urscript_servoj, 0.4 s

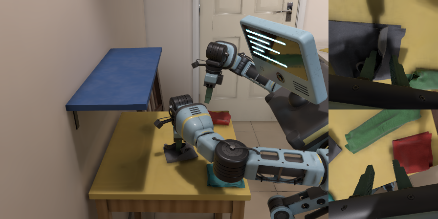R joints 145 56 -70 116 -75 110 -102, 475 -265 143, 15 1 -99, -23 -97 -4, 37. L joints 133 2 -80 69 89 -86 71, 604 -81 22, 8 -24 -97, 6 -97 24, 27. Torso joints 177. Base. Camera 563 1013 715, 7 -90 -44, -100 -6 -5
servoj([2.5316, 0.9688, -1.2205, 2.0316, -1.3140, 1.9219, -1.7880]) # right
rq_move(170) # right
servoj([2.3184, 0.0377, -1.3906, 1.2103, 1.5593, -1.5022, 1.2425]) # left
rq_move(193) # left
set_torso([0.177])
set_base([0.000, 0.000, 0.0000])

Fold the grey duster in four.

servoj([2.5327, 0.9685, -1.2198, 2.0309, -1.3132, 1.9228, -1.7880]) # right
servoj([2.3192, 0.0309, -1.3954, 1.2026, 1.5743, -1.4570, 1.2460]) # left
